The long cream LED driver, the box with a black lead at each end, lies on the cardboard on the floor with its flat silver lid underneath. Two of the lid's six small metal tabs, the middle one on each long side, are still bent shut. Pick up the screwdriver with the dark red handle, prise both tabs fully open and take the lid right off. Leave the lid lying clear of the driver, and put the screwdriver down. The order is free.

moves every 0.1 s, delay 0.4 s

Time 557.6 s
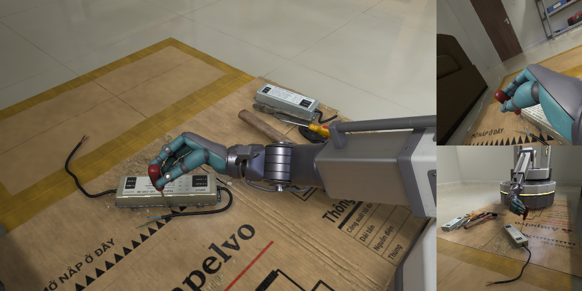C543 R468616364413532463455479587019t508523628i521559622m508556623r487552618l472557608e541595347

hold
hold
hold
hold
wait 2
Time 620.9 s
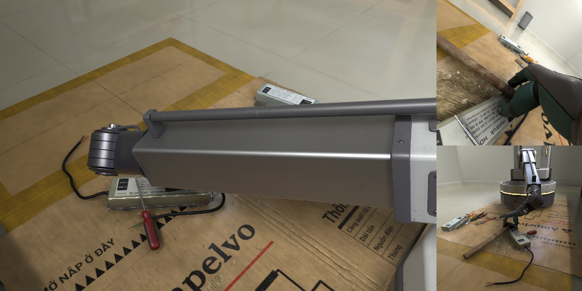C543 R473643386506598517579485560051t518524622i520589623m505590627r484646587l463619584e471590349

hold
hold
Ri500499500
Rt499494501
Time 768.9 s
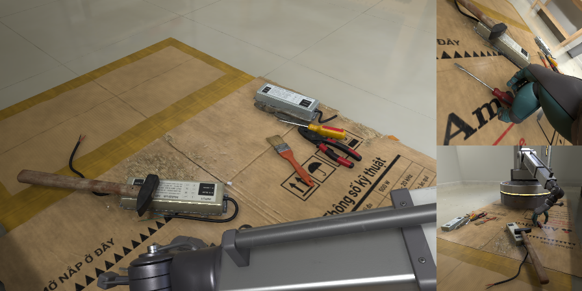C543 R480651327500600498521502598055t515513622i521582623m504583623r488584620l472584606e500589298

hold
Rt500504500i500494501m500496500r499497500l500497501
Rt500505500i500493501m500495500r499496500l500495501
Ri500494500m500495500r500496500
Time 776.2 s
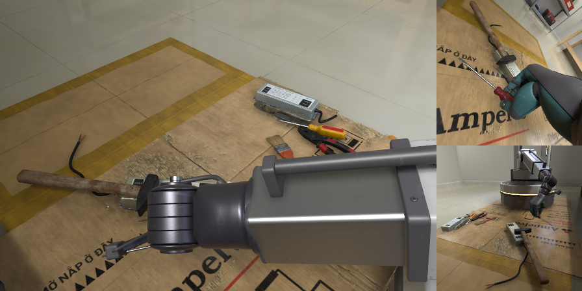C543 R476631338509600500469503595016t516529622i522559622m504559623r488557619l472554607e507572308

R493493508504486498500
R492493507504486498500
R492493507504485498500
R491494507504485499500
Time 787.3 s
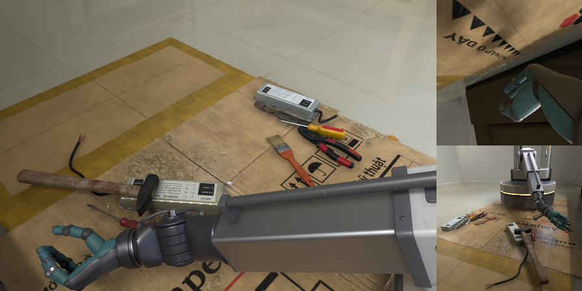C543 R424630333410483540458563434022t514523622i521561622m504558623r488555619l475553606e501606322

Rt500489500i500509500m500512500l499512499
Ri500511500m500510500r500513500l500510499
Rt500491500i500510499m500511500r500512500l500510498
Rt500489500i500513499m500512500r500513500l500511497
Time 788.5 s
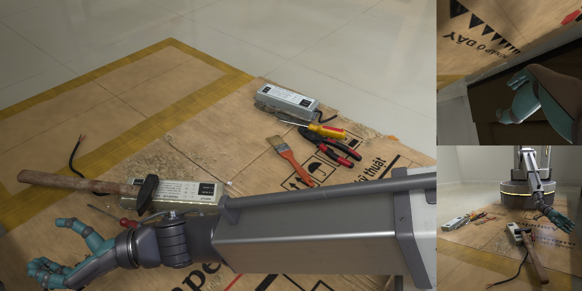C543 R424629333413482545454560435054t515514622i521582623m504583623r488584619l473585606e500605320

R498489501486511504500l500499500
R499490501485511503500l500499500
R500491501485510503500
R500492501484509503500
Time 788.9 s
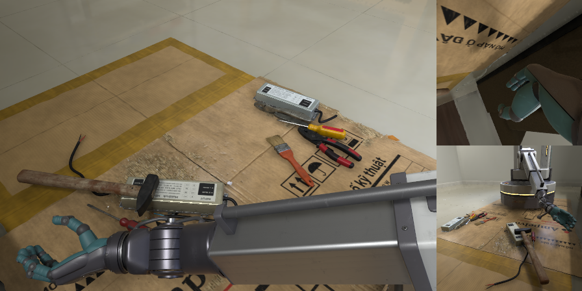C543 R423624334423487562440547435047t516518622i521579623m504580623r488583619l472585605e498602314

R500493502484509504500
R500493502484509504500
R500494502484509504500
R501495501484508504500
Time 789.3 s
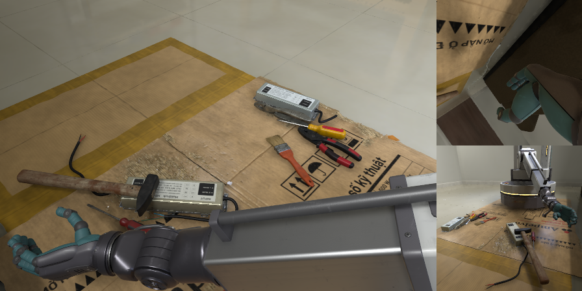C543 R423621335433499575429530437055t515513622i521582623m504583623r488583619l472585605e497597310

R501495501484508505500
R501495502484508505500
R500496502484508505500
R501497502484508505500
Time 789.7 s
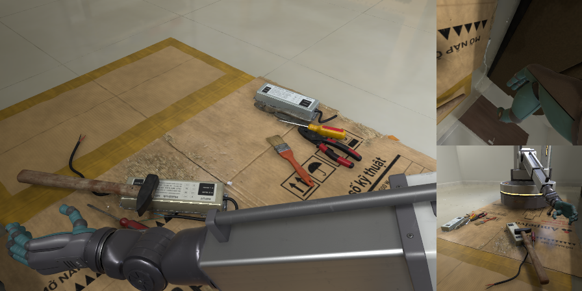C543 R423619336443513581420511442055t515513622i521583623m504583623r488583619l472585605e495594308

R501498502484508505500
R501498502484508505500
R501498502484509505500
R502498502485509504500
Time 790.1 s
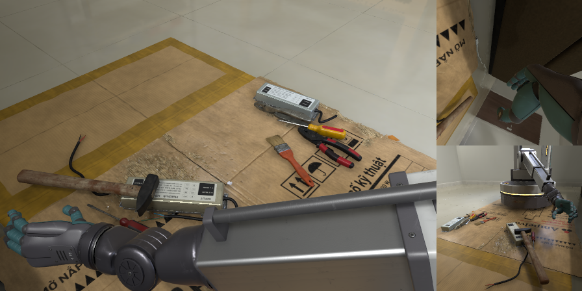C543 R424618337451529582413493451055t515513622i521583623m504583623r488583619l472585605e494591306

R503498502485508504500
R504499502484508505500
R506499502484509505500
R507499501485510504500
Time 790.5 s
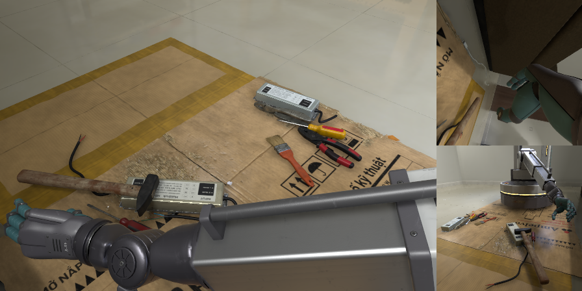C543 R425617337458544579409476466055t515513622i521583623m504583623r488583619l472585605e493588305

R508499501485509504500
R510499501485509504500
R511499502485510504500
R512500501484510503500
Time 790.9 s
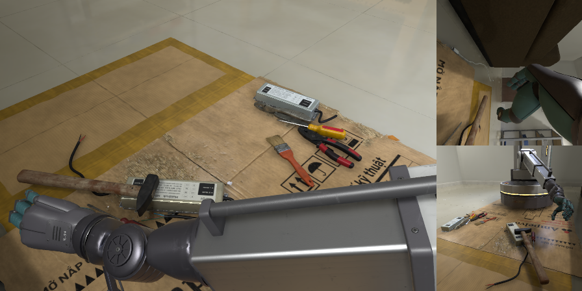C543 R427617338464559573408464484055t515513622i521583623m504583623r488583619l472585605e494585305

R514501501484510503500
R516501501485510503500
R516501501485510503500
R517501501485510503500
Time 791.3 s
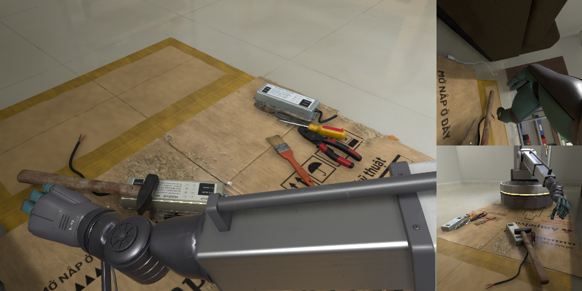C543 R431618338470572563410458505055t515513622i521583623m504583623r488583619l472585605e496581304

R517501501486511502500
R516501502486512502500
R515501502486512503500
R514502502486512503500
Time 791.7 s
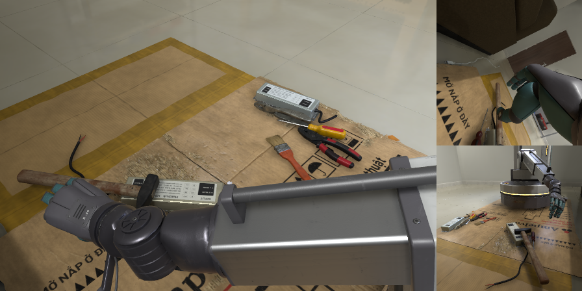C543 R438619338474583549414457527055t515513622i521583623m504583623r488583619l472585605e500578305

R513502502486512503500
R512502502487512502500
R511502502487512502500
R510502502487513503500
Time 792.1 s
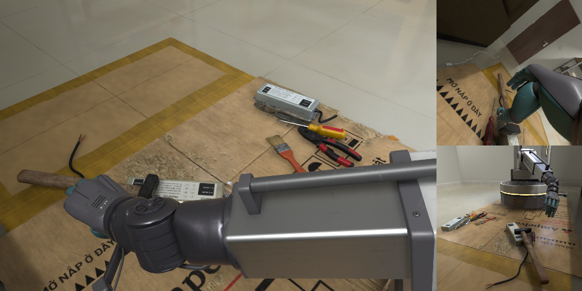C543 R445619338477591536422461549055t515513622i521583623m504583623r488583619l472585605e503575305

R509502502487513503500
R507502502488513502500
R506502503488514502500
R505502504488514502500
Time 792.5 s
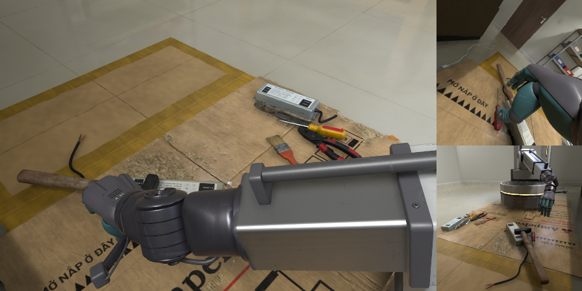C543 R449620338479595521434470569055t515513622i521583623m504583623r488583619l472585605e504572306

R504502504489513502500
R502502502493508501500
R500501501
hold
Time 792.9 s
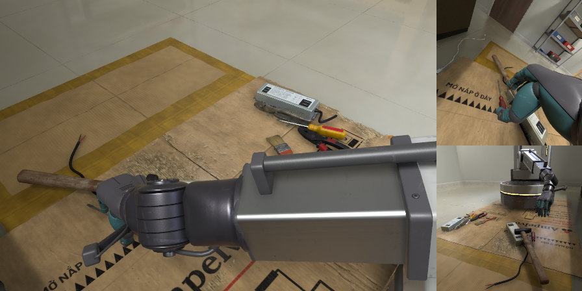C543 R452621338478597508451481585055t515513622i521583623m504583623r488583619l472585605e503570308

hold
R501501502496507500500
R503503503492513500500
R503505504491516500500
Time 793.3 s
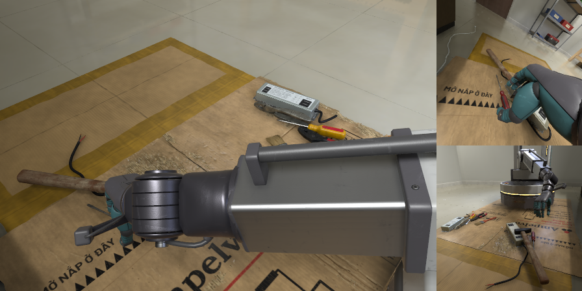C543 R453622339477597502459488591055t515513622i521583623m504583623r488583619l472585605e502570309

R503506505492516499500
R503507505494517497500
R502509505496518496500
R501510504497518496500
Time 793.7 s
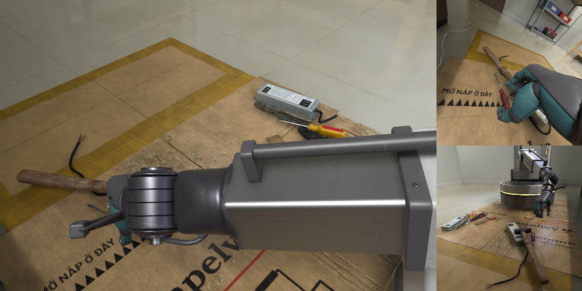C543 R454623340477597498470495595055t515513622i521583623m504583623r488583619l472585605e500569310

R501510505498518496500
R501511505499518496500
R500511505499518496500
R498511505500517496500
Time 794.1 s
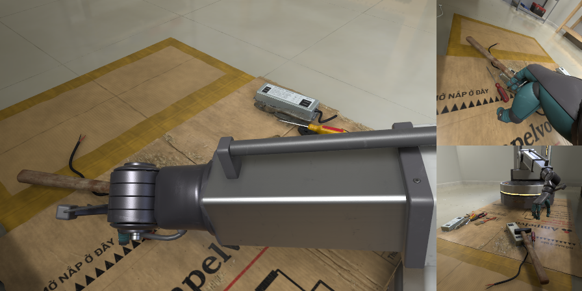C543 R455626342479598496495503600055t515513622i521583623m504583623r488583619l472585605e493570311

R497511505500517496500
R496512504501518496500
R495511504501517496500
R496508504502513497500
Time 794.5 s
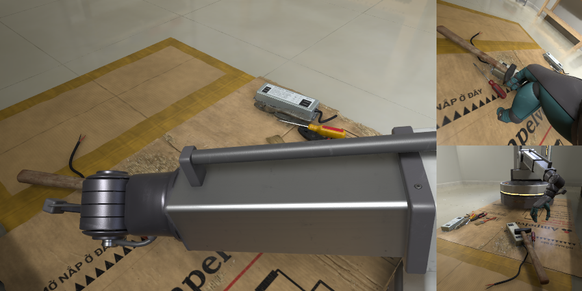C543 R455631344484599499521505598055t515513622i521583623m504583623r488583619l472585605e483574312

R497506503501509498500
R498503501501505499500
hold
hold
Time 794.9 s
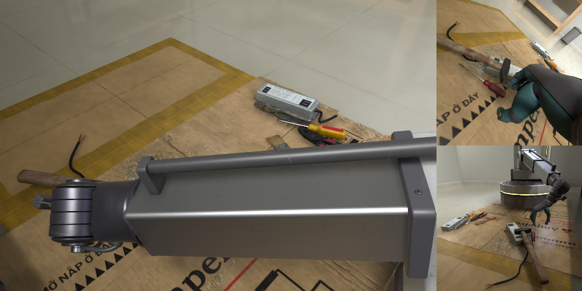C543 R454635346489599504545502589055t515513622i521583623m504583623r488583619l472585605e473579313

hold
hold
hold
hold
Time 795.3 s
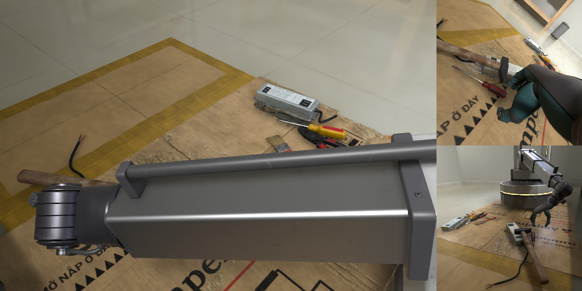C543 R453637346491599506550500587055t515513622i521583623m504583623r488583619l472585605e470580313

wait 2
R500507500
R500514499
R500517499
R500516499
R499513499
R499510500
R500508500
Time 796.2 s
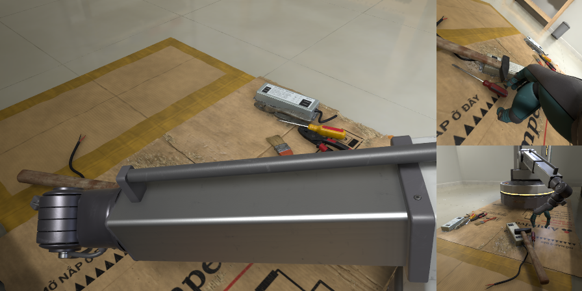C543 R453640346491599506550500587055t515513622i521583623m504583623r488583619l472585605e470584313

R501507500
R500506500
R500505500
R500503500
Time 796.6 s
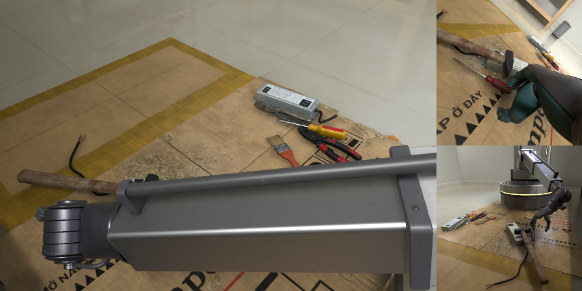C543 R453645346491599506550500587055t515513622i521583623m504583623r488583619l472585605e470588313

hold
hold
hold
hold
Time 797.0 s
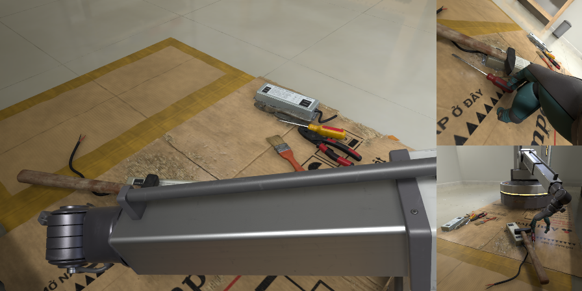C543 R453648346491599506550500587055t515513622i521583623m504583623r488583619l472585605e470590313

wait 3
R501502499
R503503498
R506503495m499500500
R509503493499500500500
R510502492
R511501491
R511501491
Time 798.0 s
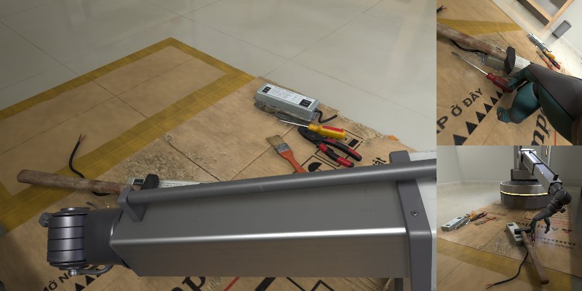C543 R454648345491599506550499587055t515513622i521583623m505583623r488583619l472585605e471590312

R511501491
R511500491
R511500491m501500500
R510500491
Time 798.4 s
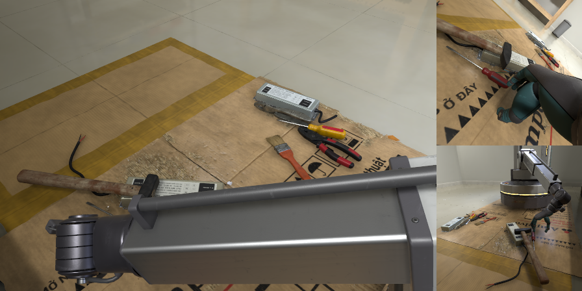C543 R458649341491599505550500587055t515513622i521583623m503583623r488583619l472585605e475590309

R510500491
R510500491
R511500492
R510500492
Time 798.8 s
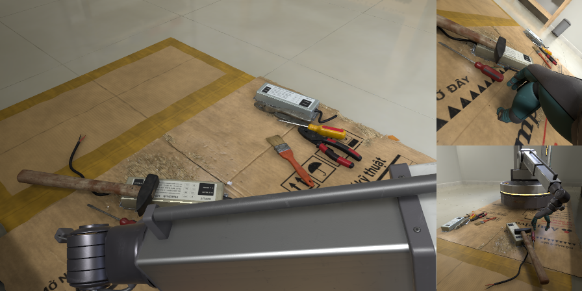C543 R463649338491599505550500587055t515513622i521583623m504583623r488583619l472585605e480590305

R509500493
R505500495
hold
hold
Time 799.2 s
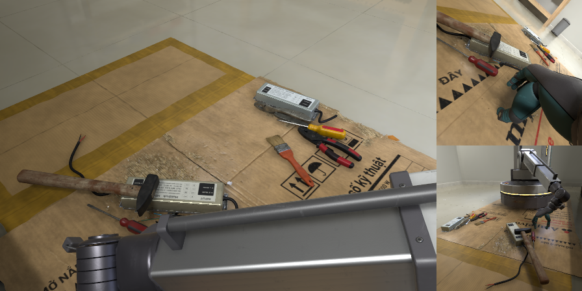C543 R467649334491599505550500587055t515513622i521583623m504583623r488583619l472585605e484590302

hold
R499494505
R498488509
R497485512
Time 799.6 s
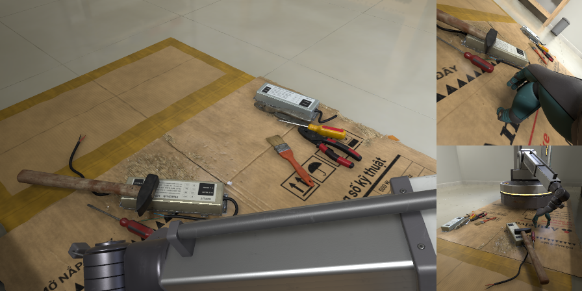C543 R469649332491599505550500587055t515513622i521583623m504583623r488583619l472585605e485590301

R496485512
R497486512
R498488510
R498492506
hold
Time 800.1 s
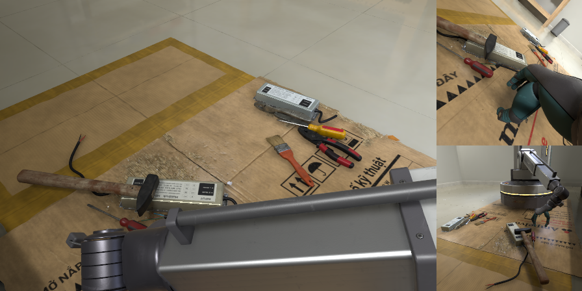C543 R468644336491599505550500587055t515513622i521583623m504583623r488583619l472585605e484585305

R500500500
hold
hold
hold
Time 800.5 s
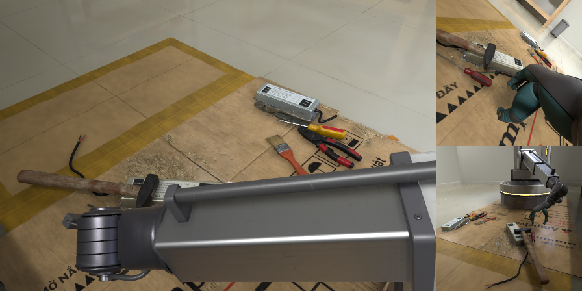C543 R467640339491599505550500587055t515513622i521583623m504583623r488583619l472585605e484582307

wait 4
Rt512506501i501508499m500503501
Rt538525497i502525494m500516500r499510500l499502500
Rt552548482i504542483m500545492r498526496l496512496
Rt542565465i505545475m500552484r496541487l492524487
Rt506570455m500543480r495547474l491528482
Rt487549467l492523481
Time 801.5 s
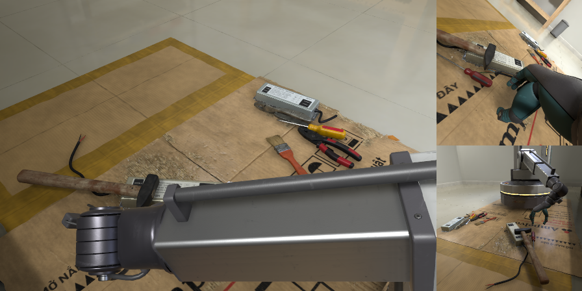C543 R467640339491599505550500587056t522515623i521587623m504584623r488583619l472585605e484582307

Rt486523484l496512488
Rt491505498i501499501m500497503r500504496
Rt495494508i502492507m500461520r501488511l500497503
Rt490486515i503486512m501411508r504438525l504466519
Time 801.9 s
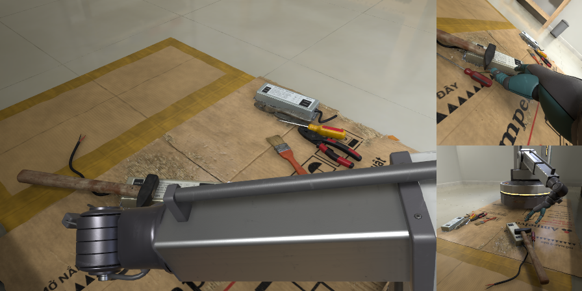C543 R467640339491599505550500587033t571589583i526635599m504639607r483631603l463611592e484582307

Rt481480516i502479515m501398474r507398497l513429510
Rt479483510i501482512m501425452r508404462l519419482
Rt484491505i500487507m500468458l514442463
Rt493497500l509477468
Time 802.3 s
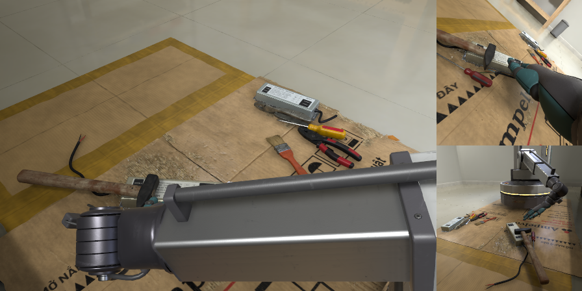C543 R467640339491599505550500587014t556599581i528632601m504622618r483633601l461616586e484582307

Rt499497502r501497488l505496489
R499500500t500497501m500500498r500499497l501499497
R493501503r500499498l501500497
R486502506t500499500l502500497
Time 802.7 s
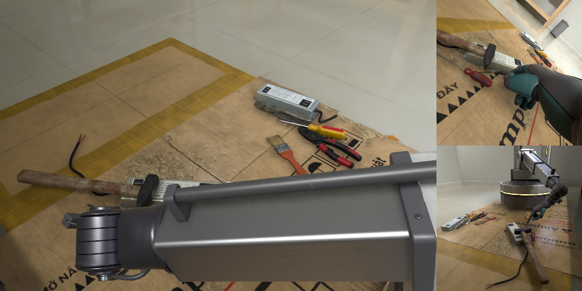C543 R467640339491599505550500587000t534580594i529611615m505530578r491528575l479530573e484582307

R480502508t499500500r500500499
R478502509l501500499
R477502510
R476502510
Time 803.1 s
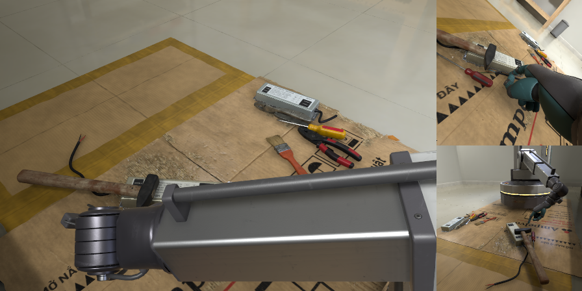C543 R465640340491599505550500587000t533578595i529610616m505529574r492526569l480529566e481582308

R476502510l501500500
R476503510
R476504510
R478505509
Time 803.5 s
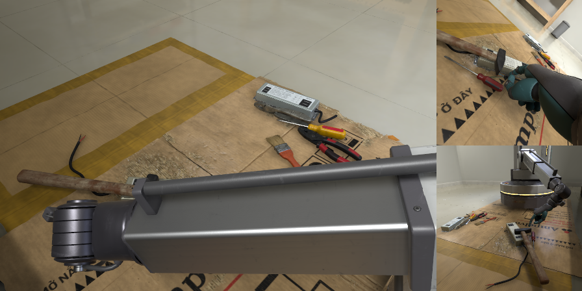C543 R456641344491600505550500587000t532578595i529610616m505529574r492526569l481529564e471584312

R485510506
R493514503i501501500
R498516501
R500515500
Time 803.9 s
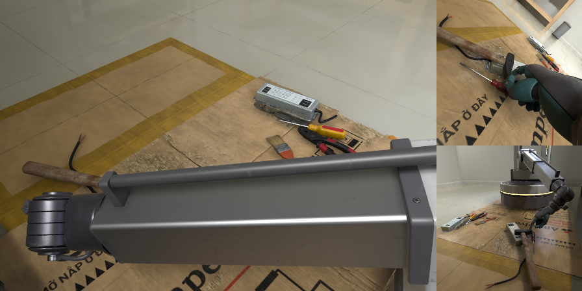C543 R446643348491599505550500586000t532578595i528610616m505529574r492526569l481528564e462586316

R500510500
hold
hold
hold
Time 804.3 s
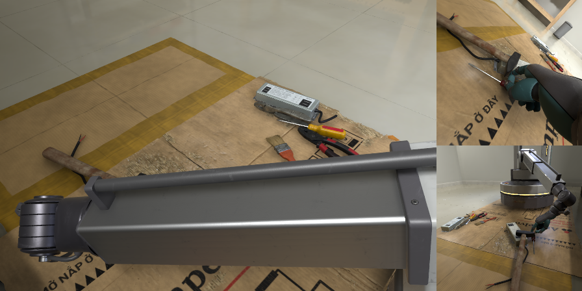C543 R443648349491599505550500587000t532578595i529611616m505529574r492526569l481528564e460591316

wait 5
R501505499
R502509499
R501511499
R500509498
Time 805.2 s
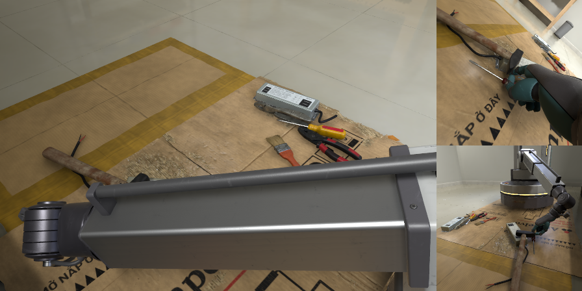C543 R443650349491599505550500587000t532578595i529611616m505529574r492526569l481528564e460592316

R499506495
R498502493
R498500491i500501499
R500500490i500499500
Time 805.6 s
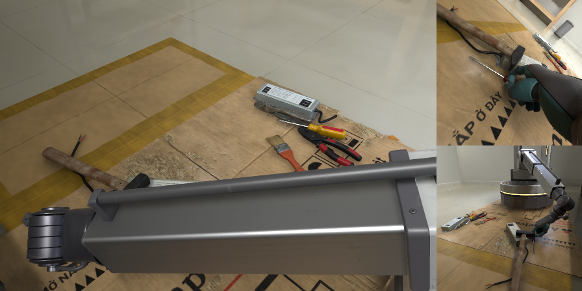C543 R443654349491599505550500587000t532578595i529611616m505529574r492526569l481528564e460595316

R502500490
R502500490
R502500489
R502500489
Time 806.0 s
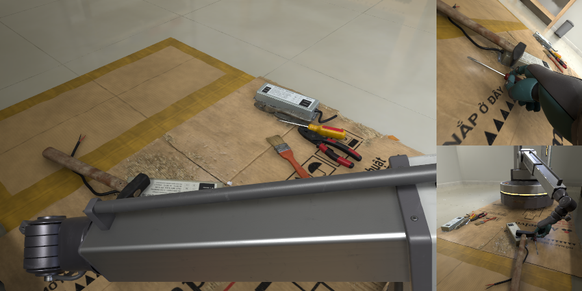C543 R443655345491599505550500587000t532578595i529611615m505529574r492526569l481528564e459596313

R503500489
R503500490
R503500490
R502500489
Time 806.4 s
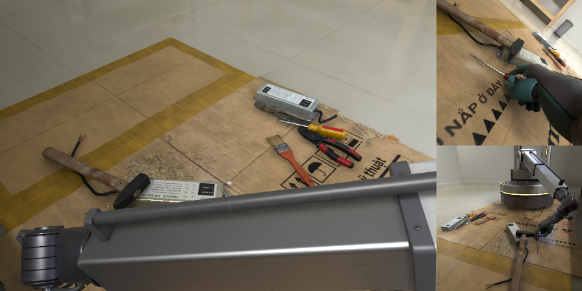C543 R444655341491599505550500587000t532578595i529610615m505529574r492526569l481528564e460596309

R502500489
R502500490
hold
hold
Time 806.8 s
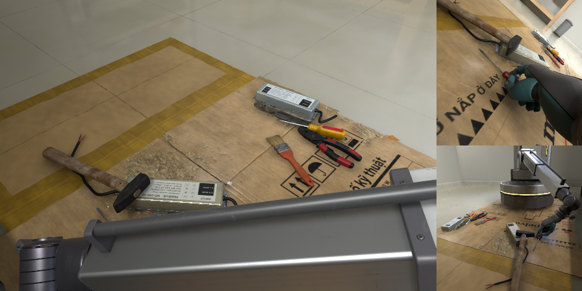C543 R445655336491599505550500587000t532578595i529610615m505529574r492526569l481528564e461596305

R500500500
hold
hold
R500491501
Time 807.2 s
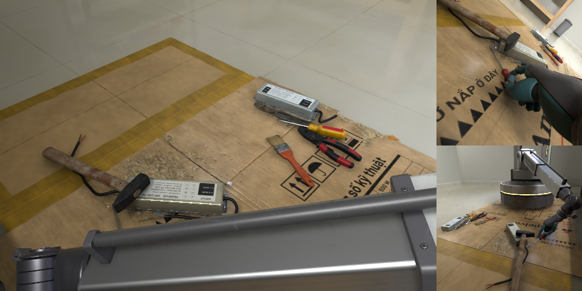C543 R445655334491599505550500587000t532578595i529610615m505529574r492526569l481528564e462596303

R501483502
R501478502
R501478502
R501479502
R501483501
R500490501
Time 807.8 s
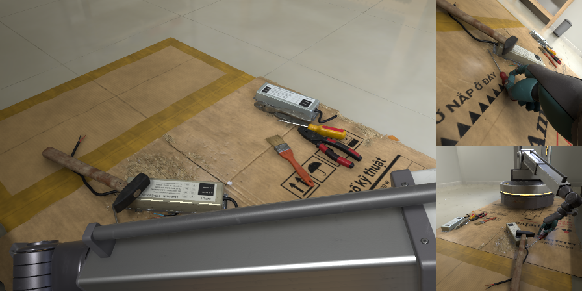C543 R445649334491599505550500587000t532578595i529610616m505529574r492526569l481528564e463591303

hold
hold
hold
Rt500498502i499500501m500500501
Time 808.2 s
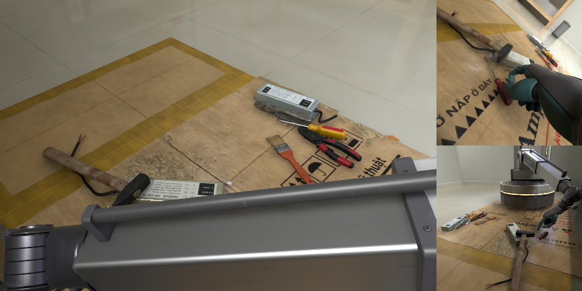C543 R446642335491599505550500587000t532578595i529610616m505529574r492526569l481528564e463585304

Rt499484515i497498502m500504514r499500506l501500501
Rt494457526i495496502m500523537r498509530l499503515
Rt488430526i493494502m499551546r496535550l495522535
Rt487431515i495495502m499568534r496571544l490554538
Rt487449502m499548514r498566523l490567520
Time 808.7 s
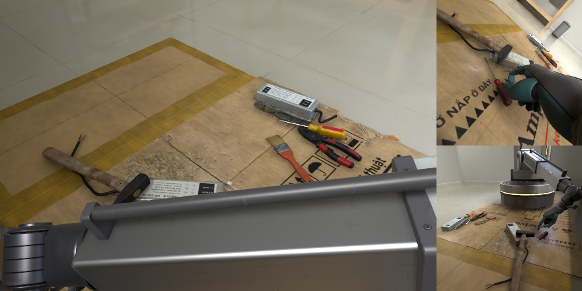C543 R446642335491599505550500587000t532575599i528610616m505530577r492526570l481528564e463585304

Rm499527501r499547502l495552501
Rm500513498l500526493
Rm500508499r500509498l501509495
Rm500505500
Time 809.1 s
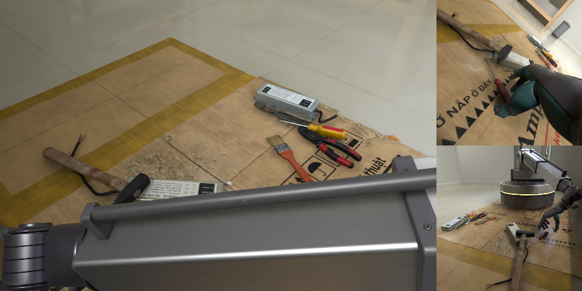C543 R446642335491599505550500587083t519501625i522604619m504592624r487585623l472575606e463585304

hold
hold
hold
hold
